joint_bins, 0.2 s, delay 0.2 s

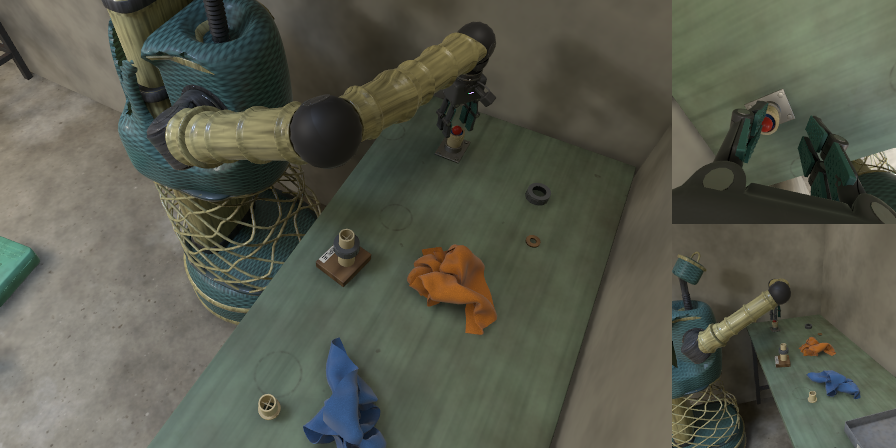R joints 123 12 75 101 121 77 -58, 614 168 120, 0 1 -100, -65 -76 -1, 52. Torso joints 414. Base. Camera 810 -811 1003, -29 51 -81, 88 48 -1

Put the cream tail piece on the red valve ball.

131 146 127 140 127 131 123 133 128 128 128 128
